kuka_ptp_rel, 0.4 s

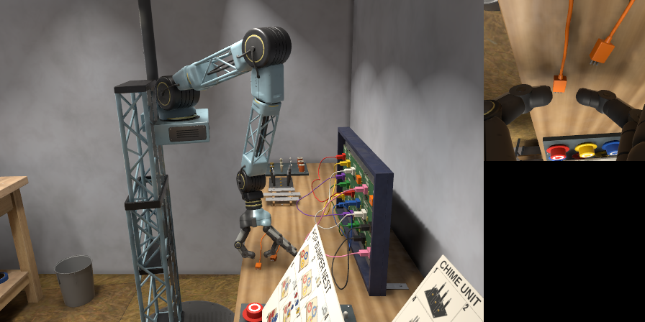R joints 50 67 3 132 19 -33 -56, 323 -343 37, 5 -26 -97, 98 -16 9, 29, tips 0 -27 157, 30 122 160, 0 25 160, -30 125 157. Torso joints 810. Base. Camera 186 -1568 753, 7 96 -28, 100 -9 -5

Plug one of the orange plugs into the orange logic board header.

PTP_REL {A1 -11.73, A2 0.72, A3 0.91, A4 -0.36, A5 16.66, A6 -2.69, A7 3.39}
GRIP(29.9)
SET_index({index_x 0.0, index_y 0.5, index_z -0.5})
SET_torso({t1 1.2})
